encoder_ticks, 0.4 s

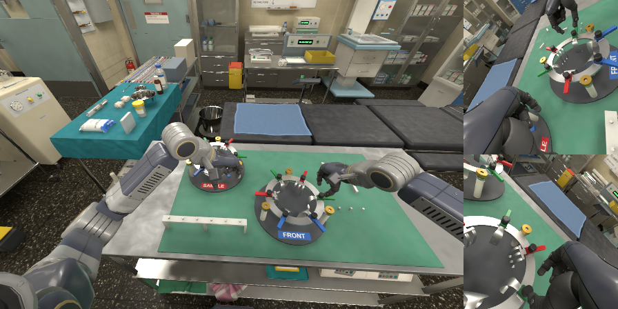R joints 75 81 -92 107 66 -57 25, 491 -288 141, -1 0 -100, 98 20 -1, 17, tips 15 24 124, 15 70 126, 7 44 70, -10 41 63, -22 40 57. L joints 30 57 -59 103 57 -86 2, 477 40 178, 0 1 -100, -62 78 0, 47, tips 15 -4 125, 15 -89 126, 6 -44 74, -10 -40 66, -21 -39 60. Torso joints 617. Base. Camera 116 4 633, 73 4 -68, 6 -100 0
2898,2970,1006,3265,2804,1400,2330,17,15,24,124,15,70,126,7,44,70,-10,41,63,-22,40,57,2389,2698,1376,3218,2698,1070,2070,47,15,-4,125,15,-89,126,6,-44,74,-10,-40,66,-21,-39,60,617,0,0,2048

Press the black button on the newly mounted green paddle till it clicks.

2867,2961,992,3221,2794,1421,2326,18,15,24,124,15,69,126,7,43,73,-10,41,65,-22,39,58,2388,2698,1377,3218,2698,1070,2071,48,15,-3,125,15,-89,125,6,-44,74,-10,-40,66,-21,-39,59,616,0,0,2048
